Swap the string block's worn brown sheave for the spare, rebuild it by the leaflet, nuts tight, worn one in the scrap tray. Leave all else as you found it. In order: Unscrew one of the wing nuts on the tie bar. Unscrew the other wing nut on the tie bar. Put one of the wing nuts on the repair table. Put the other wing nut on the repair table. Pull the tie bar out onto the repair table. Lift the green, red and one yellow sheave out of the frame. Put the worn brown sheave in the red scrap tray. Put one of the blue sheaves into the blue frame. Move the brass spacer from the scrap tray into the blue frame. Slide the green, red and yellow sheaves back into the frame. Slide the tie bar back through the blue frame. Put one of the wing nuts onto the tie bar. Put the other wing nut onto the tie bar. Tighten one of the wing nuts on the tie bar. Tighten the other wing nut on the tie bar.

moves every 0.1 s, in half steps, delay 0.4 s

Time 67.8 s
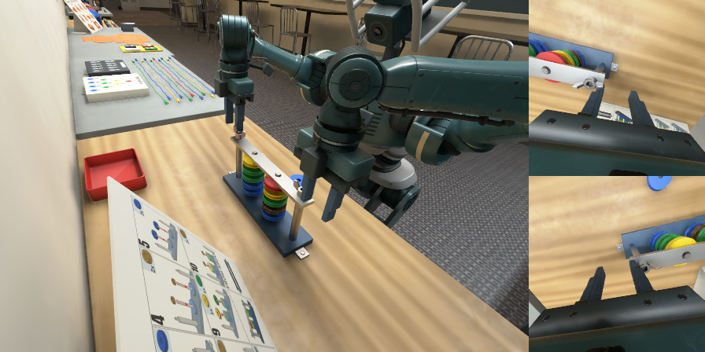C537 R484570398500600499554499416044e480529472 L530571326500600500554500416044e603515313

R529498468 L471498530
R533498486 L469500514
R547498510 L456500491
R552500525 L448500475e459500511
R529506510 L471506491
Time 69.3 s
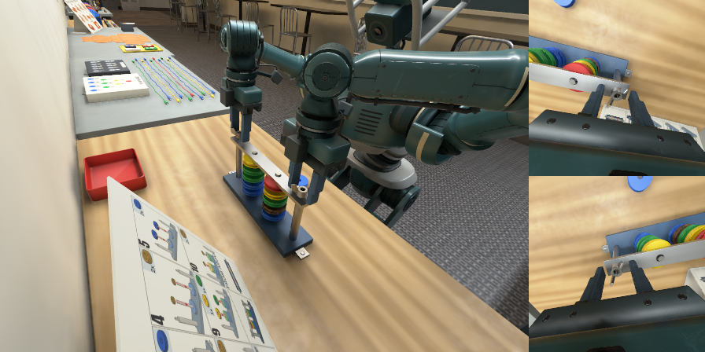C537 R491571388500600499553499415044e482529461 L524572336500600500553500415043e596513316

hold
R500500500500498500500 L500500500500498500500
R500500500500484500500 L500500500500484500500
R500498500500470500500 L500498500500470500500
R500498500500464500500 L500498500500464500500
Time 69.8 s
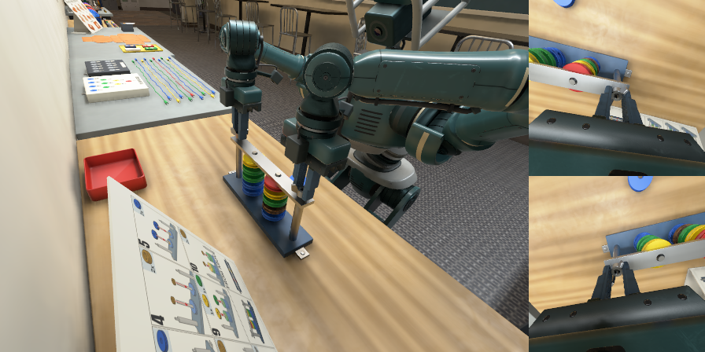C537 R490571388500600499553499415019e482529462 L524572336500600500553500415018e596513316

R500498500500462500500 L500498500500462500500e503488507
R500498500500464500500 L500498500500464500500
R500496500500466500500 L500494500500466500500
R502490499500476500500 L500490500500476500500
R502488499500486500500 L500488500500486500500
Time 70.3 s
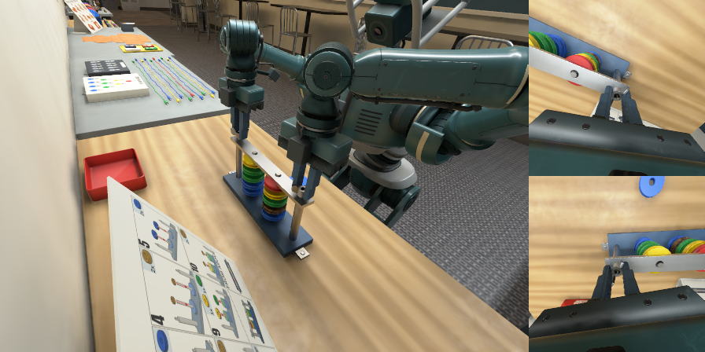C537 R490571388500600499570499428019e481530461 L524571336500600500570500428018e596512317

R500490500 L500492500
hold
hold
hold
R498492505 L503492497
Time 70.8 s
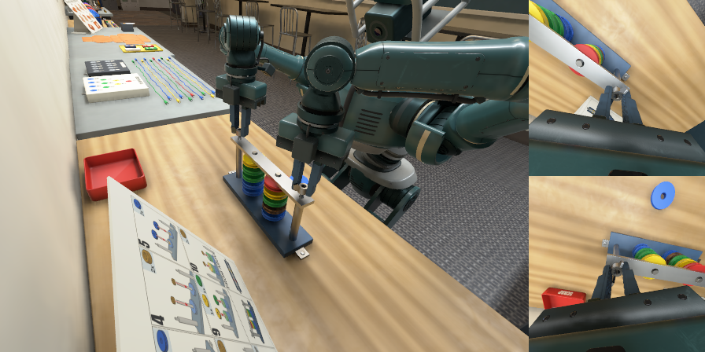C537 R490569388500600498584499446019e481530461 L524569336500600500584500446018e597510318

R491486516e502488516 L508486488
R474496539500504500500 L524496472500502500500
R460512564500506500500 L539512456500504500500e544514481
R448524583502506499500 L552526440500506500500e558534468
R444532589502508499500 L561530428500506500500e566552459
R451552580502510499500 L565534422499506498500e568552464
